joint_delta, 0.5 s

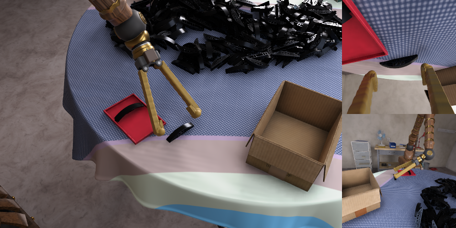R joints 19 40 109 -72 60 -36, 715 -515 49, -23 -79 -57, 96 -29 1, 105. Camera 207 -920 828, 50 42 -75, 65 -76 0

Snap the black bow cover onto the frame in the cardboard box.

R515491428743528431435
